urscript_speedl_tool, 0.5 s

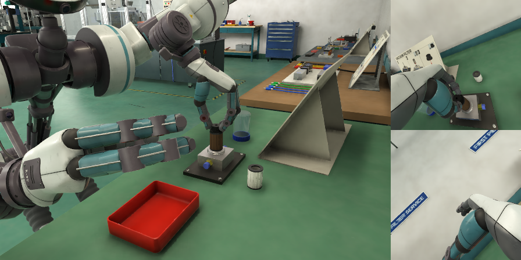R -49 141 337, 92 -5 39, 34 -40 -85, 119, tips 21 -13 152, 30 130 154, 6 130 155. L 50 268 723, -1 100 -1, -100 -1 7, 15, tips 21 -39 153, 34 -75 154, 8 -75 155. Camera 393, -1 37 93, 100 2 0

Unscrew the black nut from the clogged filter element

speedl(in_tool([0.000, 0.000, 0.000, 0.00, 0.00, 0.00]), a=5) # right
rq_move(0) # right
set_thumb([0.000, 0.000, 0.000]) # right
set_index([0.000, 0.000, 0.000]) # right
set_middle([0.000, 0.000, 0.000]) # right
speedl(in_tool([-0.001, 0.001, 0.000, 0.01, 0.00, -1.64]), a=5) # left
rq_move(255) # left
set_thumb([0.000, 0.000, 0.000]) # left
set_index([0.000, 0.000, 0.000]) # left
set_middle([0.000, 0.000, 0.000]) # left
